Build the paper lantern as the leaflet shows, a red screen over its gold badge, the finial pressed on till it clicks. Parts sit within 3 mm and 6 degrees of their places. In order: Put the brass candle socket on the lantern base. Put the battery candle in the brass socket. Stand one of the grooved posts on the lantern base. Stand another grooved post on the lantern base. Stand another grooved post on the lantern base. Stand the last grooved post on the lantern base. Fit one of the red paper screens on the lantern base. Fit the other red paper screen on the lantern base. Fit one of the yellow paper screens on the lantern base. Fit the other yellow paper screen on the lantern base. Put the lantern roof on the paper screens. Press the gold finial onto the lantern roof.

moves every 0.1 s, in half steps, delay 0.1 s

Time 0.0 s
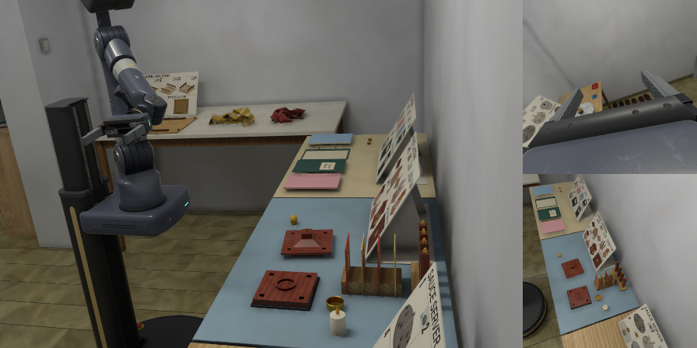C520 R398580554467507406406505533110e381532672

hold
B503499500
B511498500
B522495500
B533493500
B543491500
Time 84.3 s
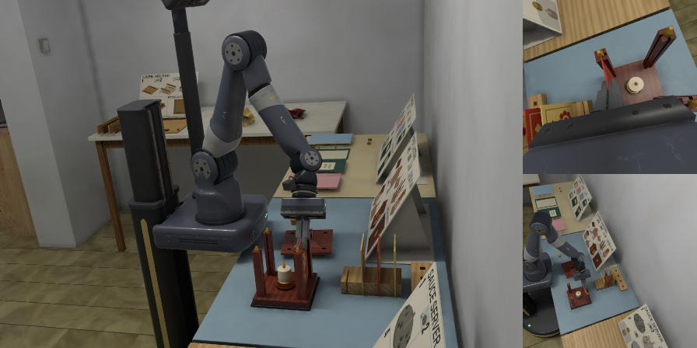C520 R508662551484579441403500526002e485541607

R498502501
hold
hold
R498500501503500501514
hold
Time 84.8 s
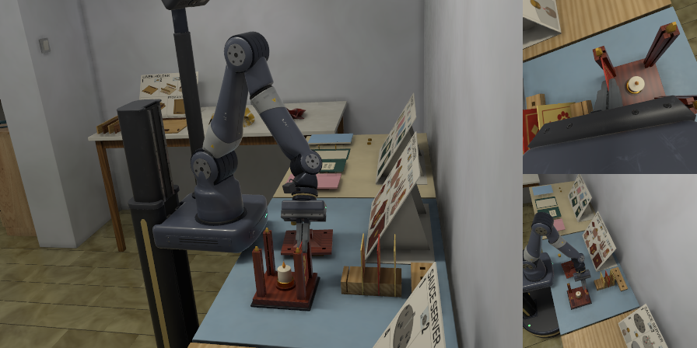C520 R508663551484579440403500526002e486542607

R500498500
hold
hold
hold
R499480498497500499500
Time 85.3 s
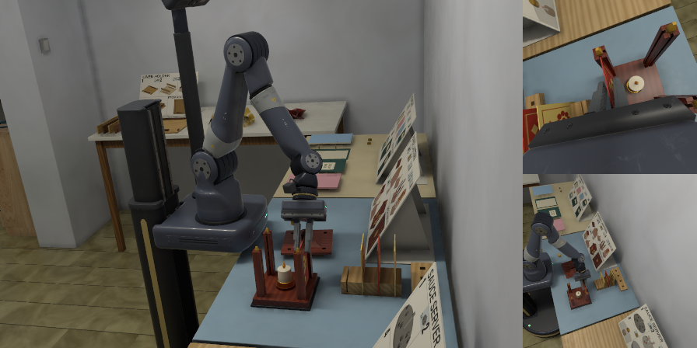C520 R508663551484579441403499526016e486542607

R502458499497500499503
R513444498497502499500
R535442495498502501500
R566466493
R593490494498500501500
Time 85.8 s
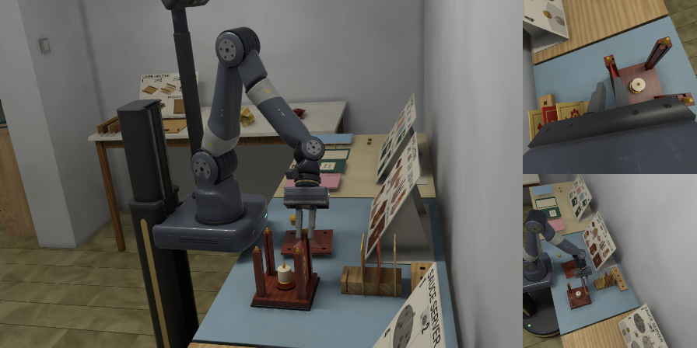C520 R511654550483578440404500527019e480538612

R605504498497498499500
R606506502
R605504508499496498500
R601504513499496498500
R590508518
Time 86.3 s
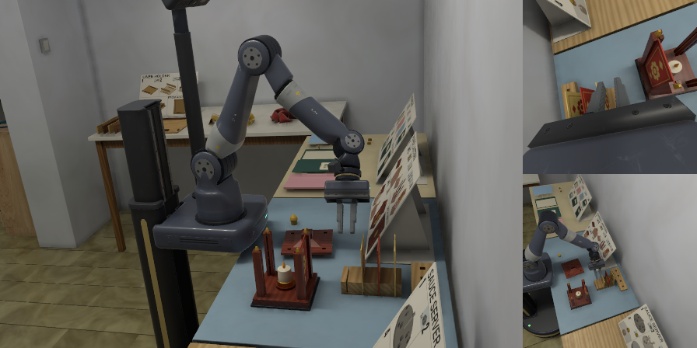C520 R540652550484578439403500525019e496546610

R572512520
R549514518502500499500
R527514511
R509508506502500499500
hold
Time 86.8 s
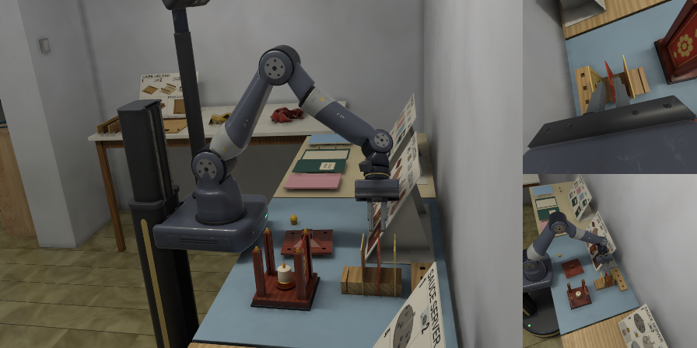C520 R558656555484578439403500525019e507553610

R497498499
hold
hold
R494510485
R492522474500502500500
R494534477
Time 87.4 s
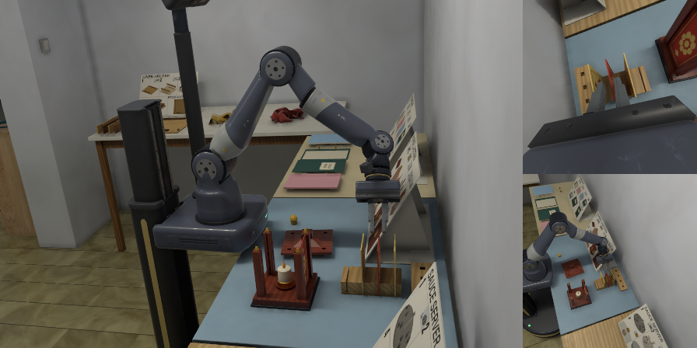C520 R557657554485578439403500525019e508554610

R495540486
R497536495
R497528499502500499500
R498514501
hold
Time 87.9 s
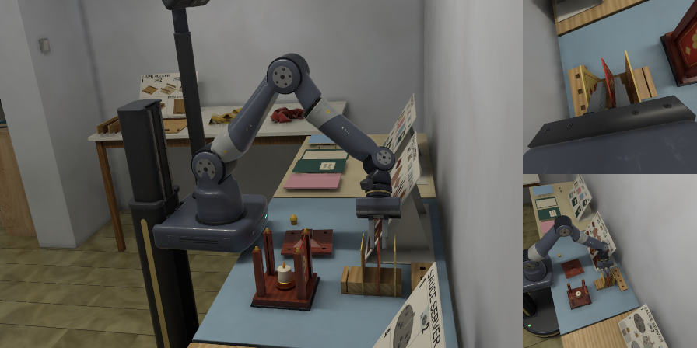C520 R557667550484578440403500526019e512559606

hold
hold
hold
R497498499500500500482
hold
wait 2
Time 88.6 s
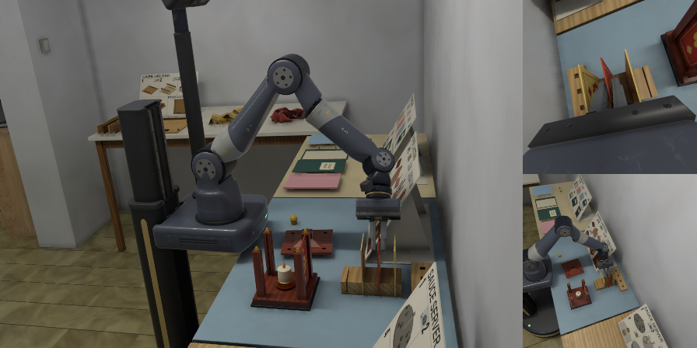C520 R557667550484579440403500526008e512559606

hold
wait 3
R500480500
R500456500
R498428501
R496408498499500498500
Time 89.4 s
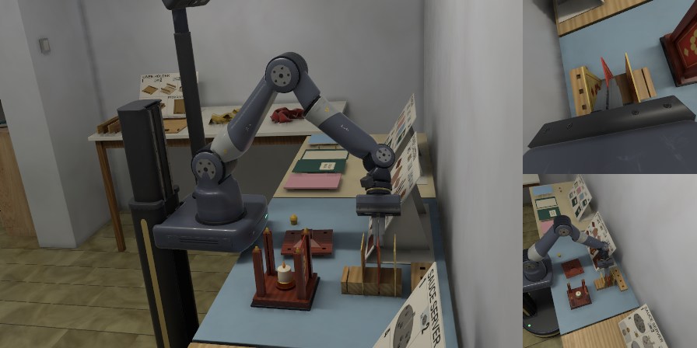C520 R557663550484579440403500526002e510557607

R491400494498500497500
R484396491498498494500
R473400492497496492500
R454406493497496492500
R430430497499498498500
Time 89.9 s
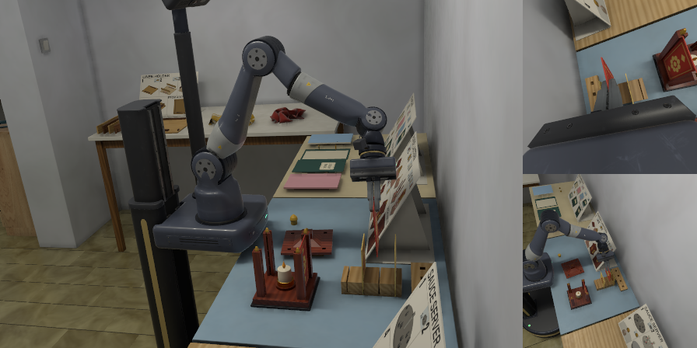C520 R554636549489578439403504524002e495545612

R410452504501498504500
R399470509501498509500
R394478512501500509500
R394484512502502506500
R394486512
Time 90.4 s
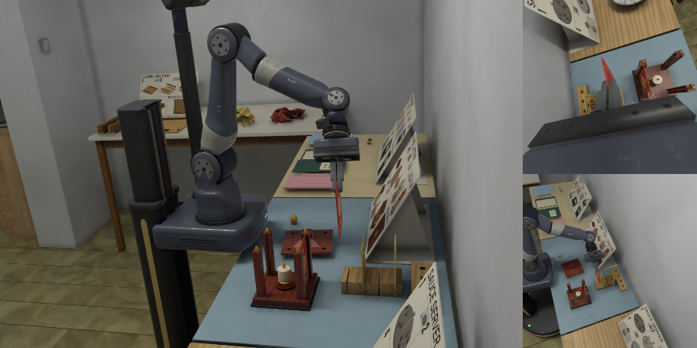C520 R530624550488578439402502522002e472535619

R393492513
R395498514
R397504516501502502500
R398510517501504502500
R409514516500506500500
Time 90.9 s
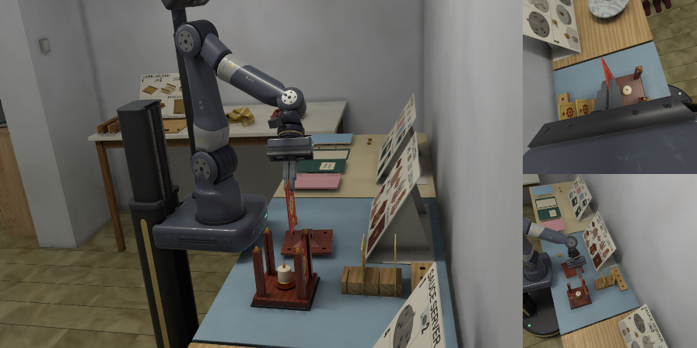C520 R504622554487578439403501522002e450532631

R426516512
R450516508501504502500
R472516505
R488510501
hold
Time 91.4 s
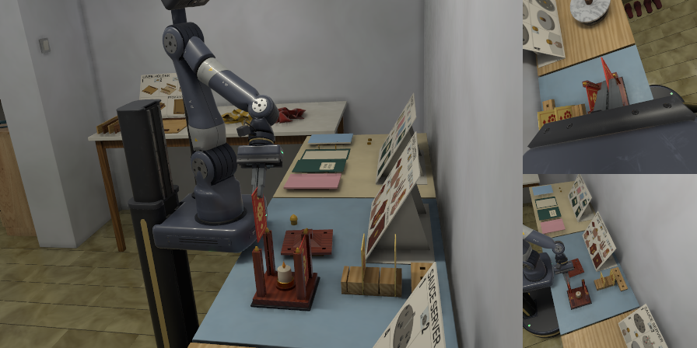C520 R484627558484579441403500526002e441533639

hold
R500500500
hold
hold
hold
hold
hold
hold
hold
R502500499
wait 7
R502500499
R502502499
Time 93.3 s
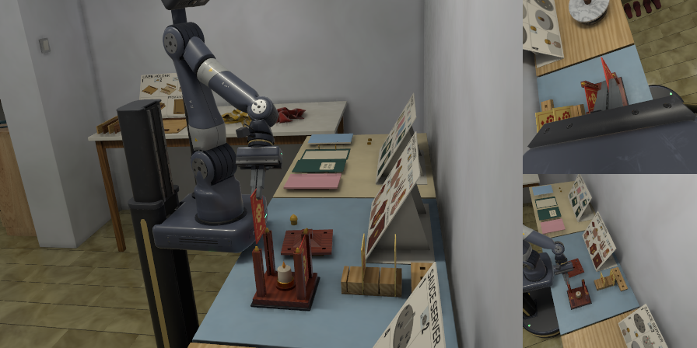C520 R483627558484579441403500526002e441533639

R502506499
R500510500
R500510500
R500510500
R500510500
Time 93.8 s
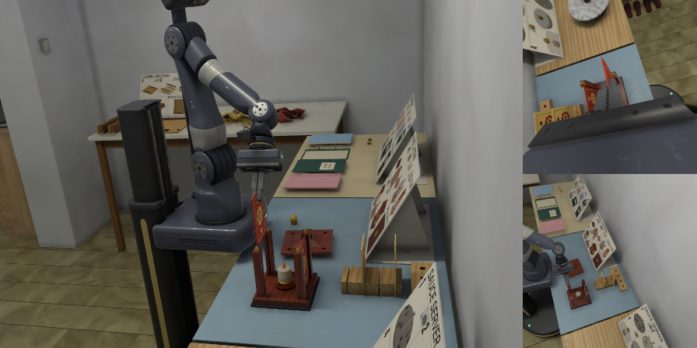C520 R484629558484579441403500526002e442533638

R500510500
R500510500
R500510500
R499510498
R501506497
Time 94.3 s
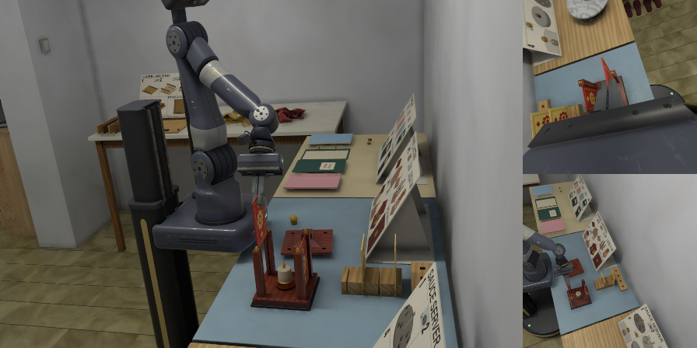C520 R483632558484579441404500526002e444533637

R502502499
R500500500
hold
hold
R500518500
R502536499
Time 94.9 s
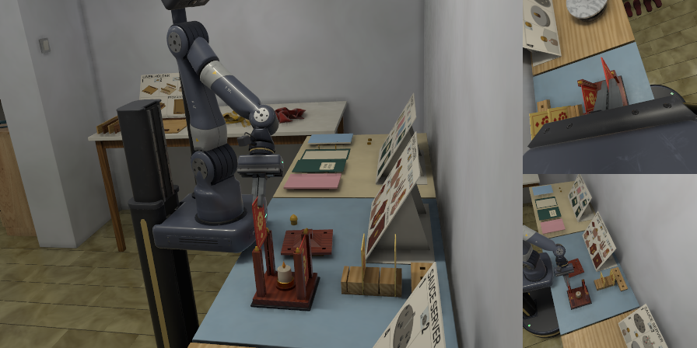C520 R483633558484579440403500526002e444533636

R502554499
R500564500
R500570500
R500568500
R500562500
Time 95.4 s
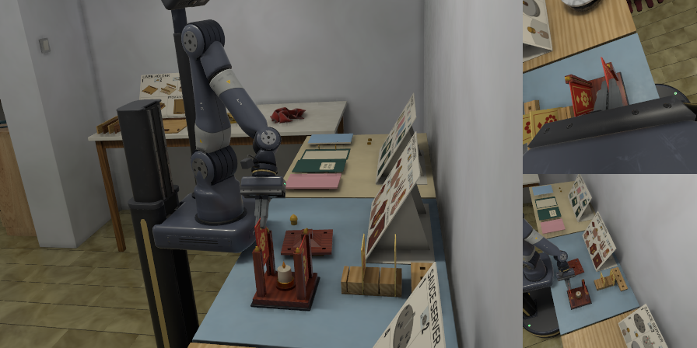C520 R483649558484579440404500526002e456532625

R500554500501500502500
R500542500
R501534502502500499500
R499524503
R498518501
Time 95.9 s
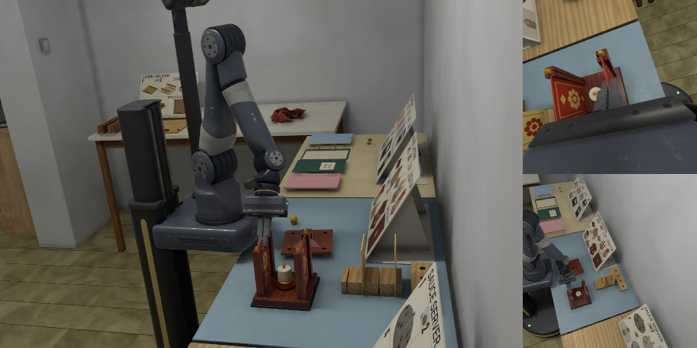C520 R484661558483579441404499526002e471536613

hold
R500504500
hold
hold
R500500500500500500500
hold
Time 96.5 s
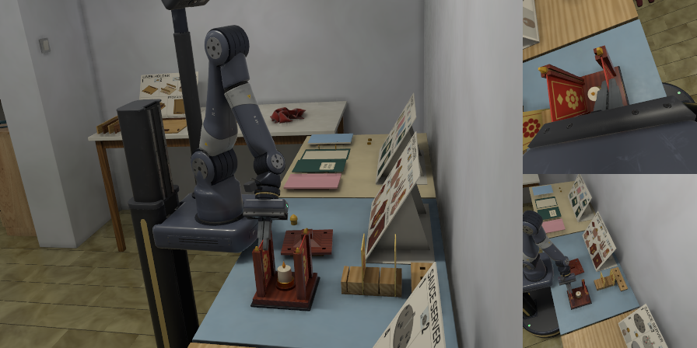C520 R484663558483578440404500526002e473537610

hold
hold
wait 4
R500500500500500500514
hold
hold
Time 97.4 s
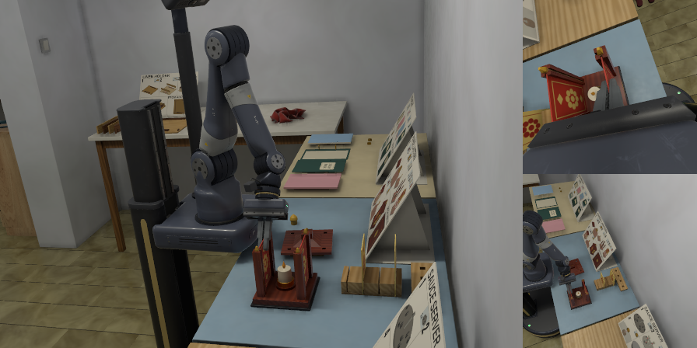C520 R484663558483578440404499526008e473537611

hold
hold
hold
R499488498
R497476499502500499500
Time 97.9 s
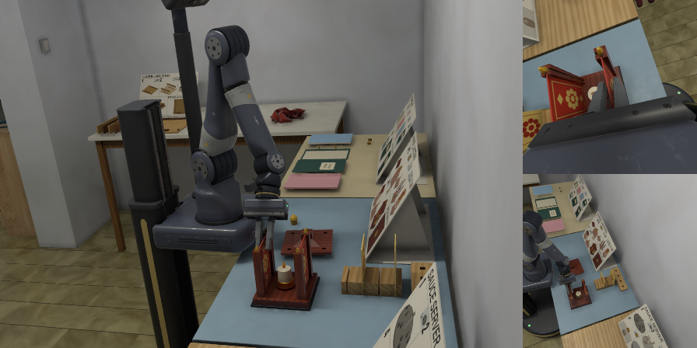C520 R484663558483579440403499526016e473537611

R497458499502500499503
R505446497
R536452489498500501500
R572468484
R592484482498500501500
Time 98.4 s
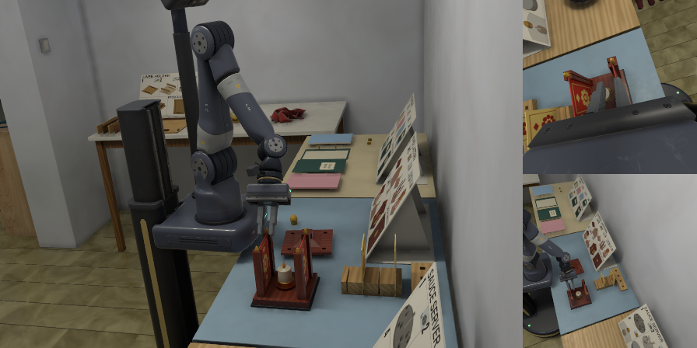C520 R489651556483579441404499526019e464533619

R599492485497500499500
R602496490497498499500
R603500494497498499500
R602506500499498498500
R600510504
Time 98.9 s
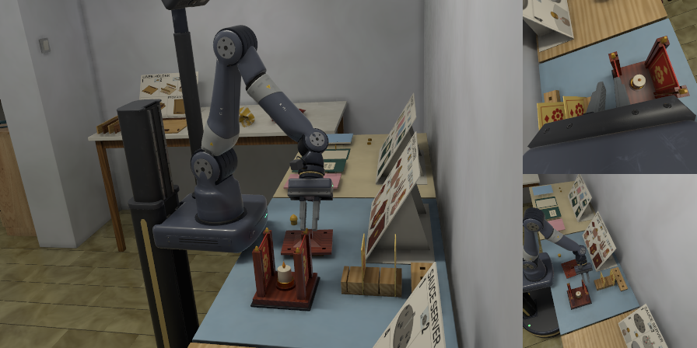C520 R516650553483577439403499526019e479537614

R601512508501498497500
R598514512
R585516514502500499500
R571516514
R548514510502500499500
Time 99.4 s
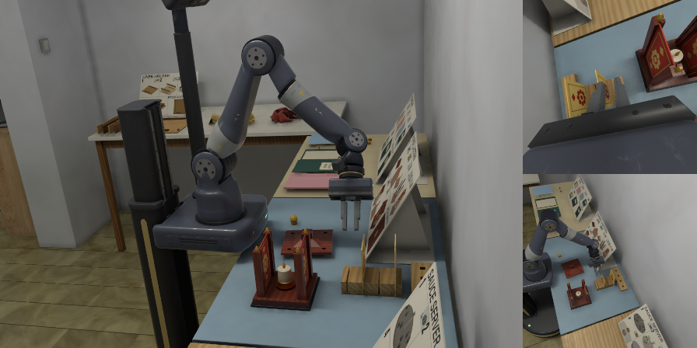C520 R542654556484578439403500525019e496545612

R529510507502500499500
R512504504
R503500501
hold
hold
hold
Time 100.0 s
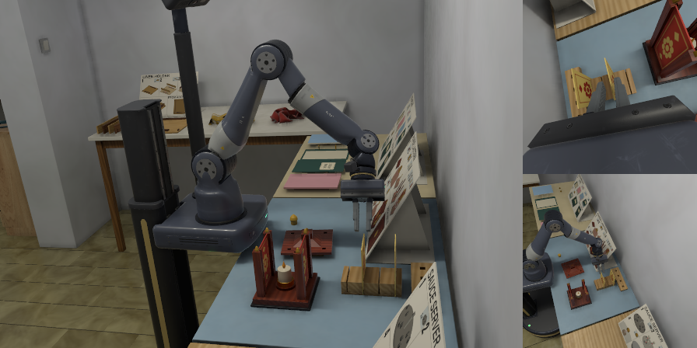C520 R548656558484578440403500525019e502549612

hold
hold
R497498499
hold
R497498499
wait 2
R496510483
R492522471501502502500
R492536474
R495544486
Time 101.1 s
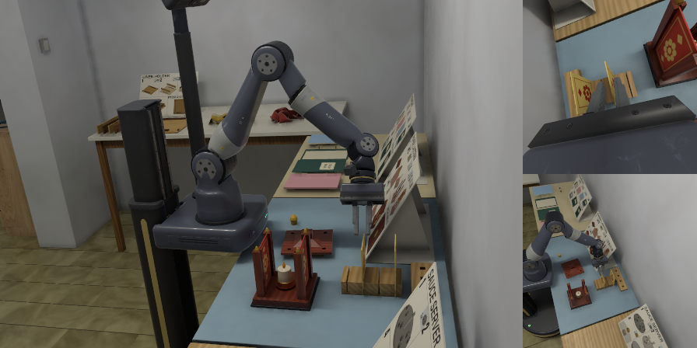C520 R547658554484579440403499526019e503550610

R498540494
R499528498
R497514499
R497504499
hold
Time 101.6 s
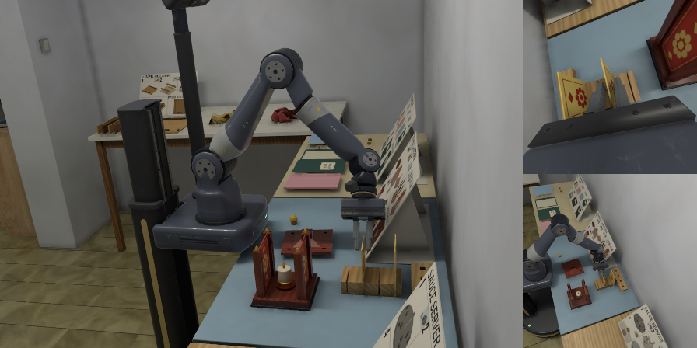C520 R547667552483579441403499526019e508555607

hold
hold
R498498501500500500482
hold
hold
hold
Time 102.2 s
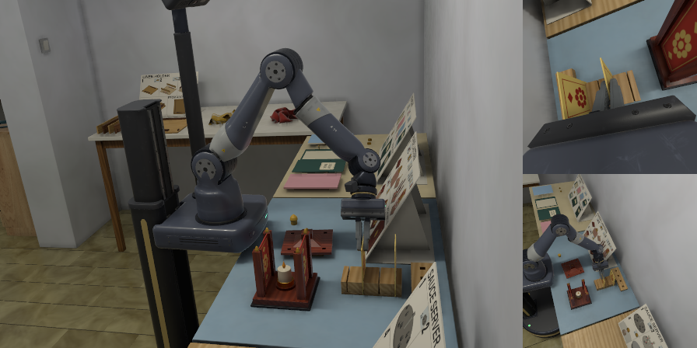C520 R547667553483579440403499526002e508555607

hold
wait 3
R497478499
R497458499499498498500
R493444497499490498500
R488444494497482499500
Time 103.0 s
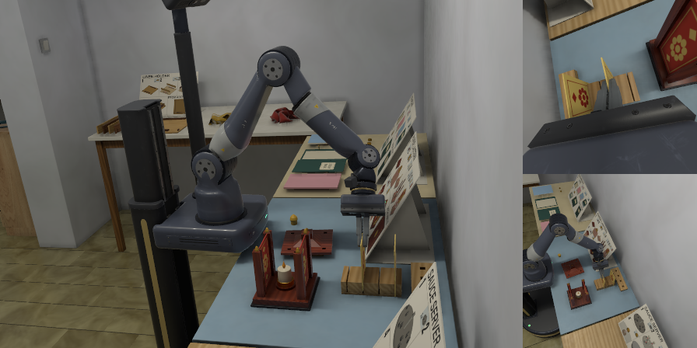C520 R547664552484579440403499526002e505552608

R484454491496474501500
R482470491494466502500
R479476490493462500500
R477474491493462497500
R474472491493464497500
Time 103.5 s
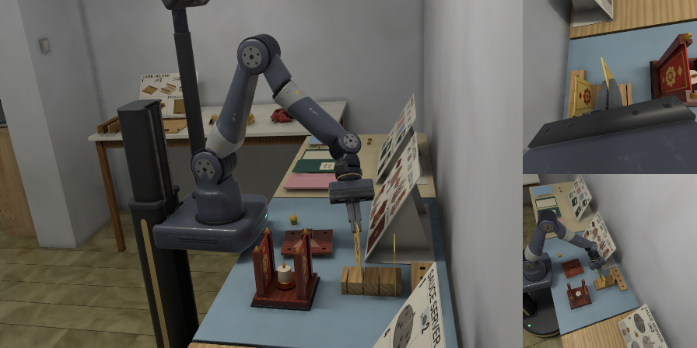C520 R543652550501576435400500499002e492543611

R474472491493464497500
R474472491493464497500
R473470492493466497500
R469468494493464497500
R469466494493464497500
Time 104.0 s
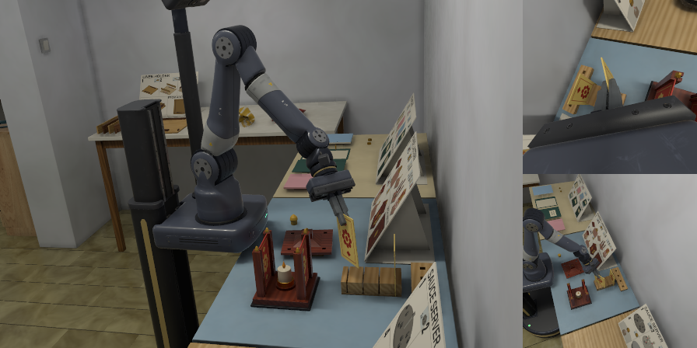C520 R536645548526572435406502465002e476537614

R469462497493464497500
R468460500493464497500
R465458502493466497500
R462454504493464497500
R459452511494464499500
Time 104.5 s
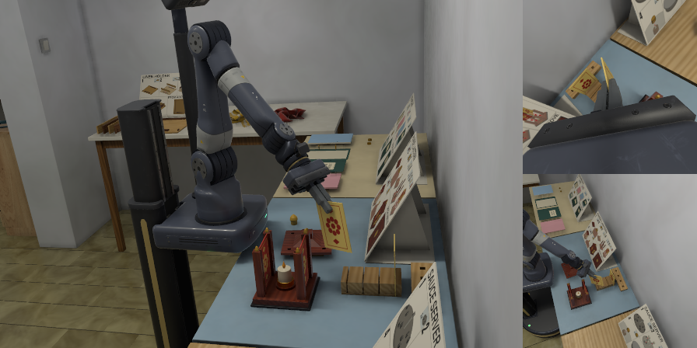C520 R528634548549567444424501435002e459533621

R452454521498464501500
R444460531502464506500
R438470540504464509500
R439486549506468513500
R441498553509470516500
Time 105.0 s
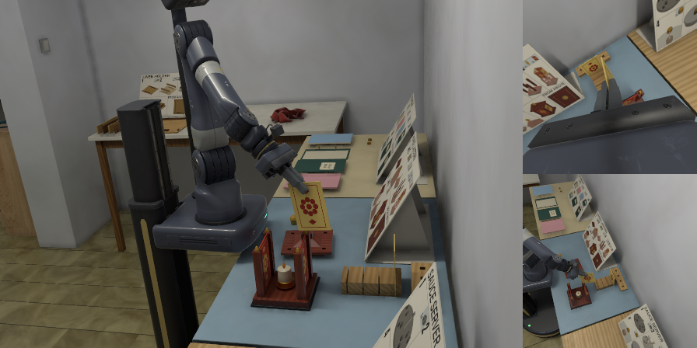C520 R514623555563568463450499413002e448533638

R449510550507472517500
R458518541507476514500
R473522528505484511500
R486522515505490507500
R495514506
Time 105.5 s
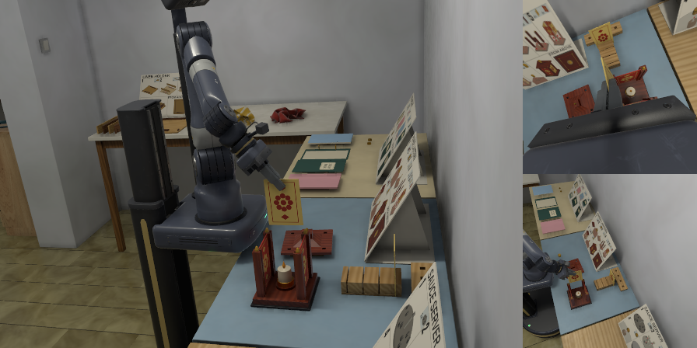C520 R501625567560578482472500404002e448534646

hold
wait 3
R502500499
hold
R502500499
hold
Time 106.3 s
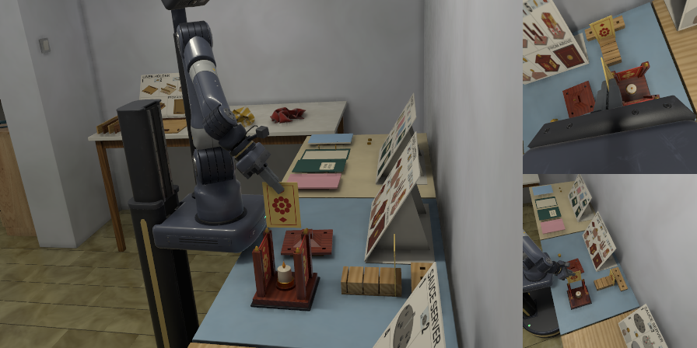C520 R501627567560578484474500404002e448533644

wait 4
R503500501
R506498498
hold
R503504498
R502510499
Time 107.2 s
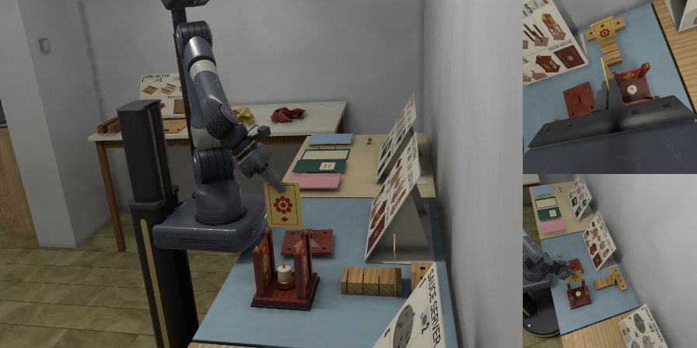C520 R502627567560578484474500404002e448533644

R500510500
R499510498
R499510498
R500510500
R500510500
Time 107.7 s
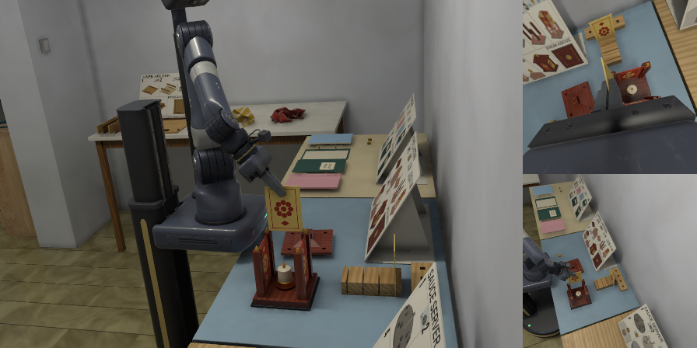C520 R502630567560578484474500404002e449533642

R502510499
R502510499
R500508500
hold
hold
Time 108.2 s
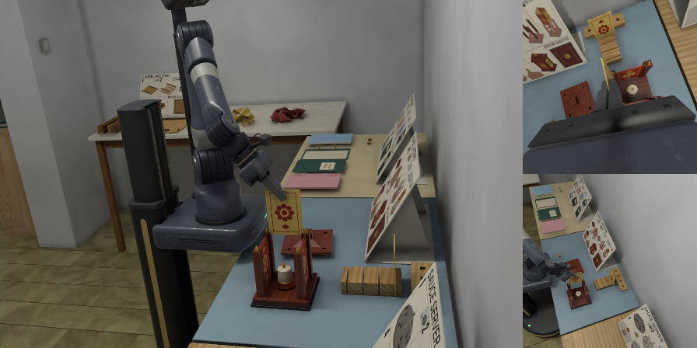C520 R502632567560578484474501404002e449533639

hold
R500516500
R500536500
R501552497
R501562497
R502568499
